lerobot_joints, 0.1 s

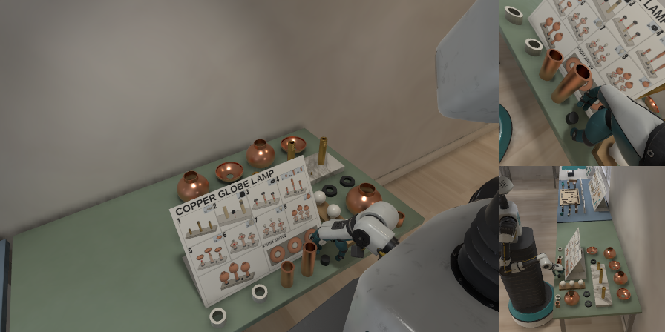R joints -20 16 123 25 -66 -15, 332 -243 49, 0 0 -100, 92 39 0, 44, tips 15 17 124, 24 76 125, 7 76 125, -10 40 66, -21 39 60. Torso joints 419. Base. Camera -17 238 857, 65 -41 -64, -57 -82 -5
{"j1.pos": -19.6, "j2.pos": 16.2, "j3.pos": 122.5, "j4.pos": 24.8, "j5.pos": -65.9, "j6.pos": -15.3, "grip.pos": 46, "thumb_x.pos": 14.9, "thumb_y.pos": 17.0, "thumb_z.pos": 124.4, "index_x.pos": 23.8, "index_y.pos": 76.3, "index_z.pos": 125.4, "middle_x.pos": 6.8, "middle_y.pos": 76.3, "middle_z.pos": 125.4, "ring_x.pos": -10.0, "ring_y.pos": 40.2, "ring_z.pos": 65.8, "little_x.pos": -21.4, "little_y.pos": 39.0, "little_z.pos": 59.7, "t1.pos": 419.3, "forward.pos": 0.0, "left.pos": 0.0, "turn_left.pos": 0.0}

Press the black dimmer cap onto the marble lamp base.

{"j1.pos": -19.5, "j2.pos": 15.8, "j3.pos": 121.8, "j4.pos": 24.7, "j5.pos": -65.4, "j6.pos": -15.8, "grip.pos": 46, "thumb_x.pos": 15.1, "thumb_y.pos": 17.2, "thumb_z.pos": 124.4, "index_x.pos": 23.8, "index_y.pos": 75.9, "index_z.pos": 125.4, "middle_x.pos": 6.8, "middle_y.pos": 76.2, "middle_z.pos": 125.4, "ring_x.pos": -10.1, "ring_y.pos": 40.0, "ring_z.pos": 66.2, "little_x.pos": -20.9, "little_y.pos": 38.8, "little_z.pos": 60.3, "t1.pos": 419.3, "forward.pos": 0.0, "left.pos": -0.1, "turn_left.pos": 0.0}
